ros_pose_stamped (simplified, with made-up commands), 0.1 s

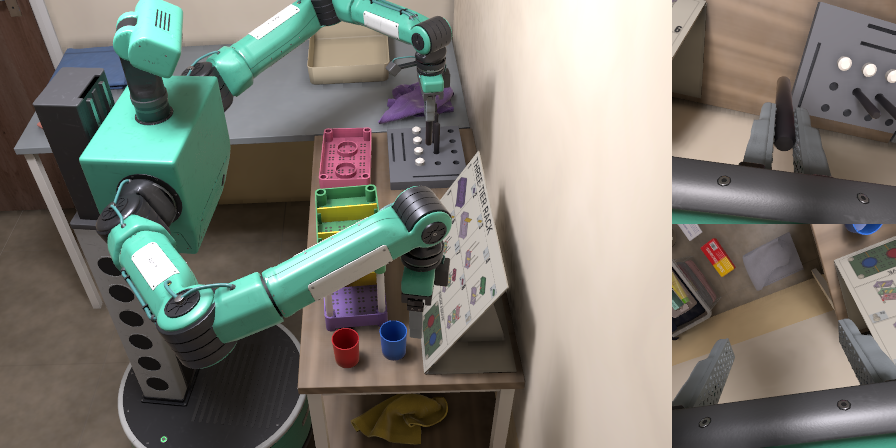R 636 -395 339, -1 0 -100, 6 100 0, 88. L 618 287 272, 0 1 -100, -20 98 1, 15. Base. Camera 677 -1195 1269, -15 72 -67, 99 15 -7
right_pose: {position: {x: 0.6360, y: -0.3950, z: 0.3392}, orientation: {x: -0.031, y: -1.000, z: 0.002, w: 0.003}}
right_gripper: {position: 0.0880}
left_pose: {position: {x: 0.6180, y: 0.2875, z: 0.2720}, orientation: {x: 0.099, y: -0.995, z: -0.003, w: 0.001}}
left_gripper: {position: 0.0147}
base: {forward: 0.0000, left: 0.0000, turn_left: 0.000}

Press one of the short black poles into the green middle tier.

right_pose: {position: {x: 0.6358, y: -0.3954, z: 0.3389}, orientation: {x: -0.031, y: -1.000, z: 0.002, w: 0.003}}
left_pose: {position: {x: 0.6081, y: 0.2320, z: 0.2863}, orientation: {x: 0.099, y: -0.995, z: -0.002, w: 0.001}}
left_gripper: {position: 0.0000}
base: {forward: 0.0002, left: 0.0000, turn_left: 0.000}
